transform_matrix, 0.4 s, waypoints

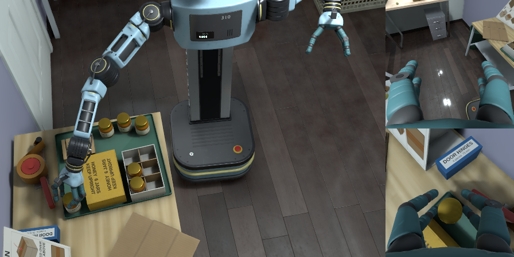R 643 -606 871, 48 -35 -80, -60 -80 0, 40, tips 19 -28 131, 19 28 131, -19 32 131, -19 -31 131. L 330 367 1185, 80 -18 -57, -25 -97 -4, 112, tips 19 66 131, 19 -66 131, -19 -66 131, -19 66 131. Base. Camera 1488 -185 2547, -55 3 -84, 10 99 -3
right matrix: 0.644 -0.597 0.478 0.643 -0.481 -0.802 -0.355 -0.606 0.595 -0.001 -0.804 0.871; gripper: 0.040; thumb: 0.019 -0.028 0.131; index: 0.019 0.028 0.131; middle: -0.019 0.032 0.131; ring: -0.019 -0.031 0.131
left matrix: 0.544 -0.253 0.800 0.330 -0.179 -0.967 -0.184 0.367 0.820 -0.043 -0.571 1.185; gripper: 0.112; thumb: 0.019 0.066 0.131; index: 0.019 -0.066 0.131; middle: -0.019 -0.066 0.131; ring: -0.019 0.066 0.131
base: 0.000 0.000 0.000

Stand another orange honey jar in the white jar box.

right matrix: 0.644 -0.597 0.477 0.643 -0.481 -0.802 -0.355 -0.606 0.595 -0.001 -0.804 0.878; gripper: 0.019; thumb: 0.019 -0.020 0.129; index: 0.019 0.014 0.127; middle: -0.019 0.015 0.127; ring: -0.019 -0.015 0.127
